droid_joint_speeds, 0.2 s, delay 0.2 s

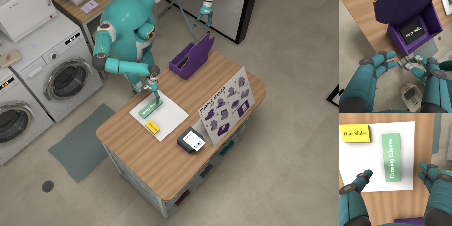R joints 109 75 -104 101 -80 83 51, 453 -338 995, -4 -21 -98, -99 12 1, 103, tips 0 -61 146, 12 59 147, -12 59 147. L joints 100 98 -86 113 -57 63 -96, 424 286 1073, 18 -43 -89, -61 -75 24, 68, tips 0 80 144, 12 -7 145, -12 -4 143. Torso joints 483. Base. Camera 1205 -1013 2575, -32 36 -87, 79 62 -4

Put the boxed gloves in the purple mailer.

[-0.01, 0.01, 0.00, -0.01, 0.00, -0.01, -0.02, 0.18, 0.000, 0.000, 0.000, 0.000, 0.000, 0.000, 0.000, 0.000, 0.000, 0.01, -0.01, 0.00, 0.00, -0.01, 0.00, 0.02, 0.46, 0.000, 0.000, 0.000, 0.000, 0.000, 0.000, 0.000, 0.000, 0.000, 0.000, 0.000, 0.000, 0.00]
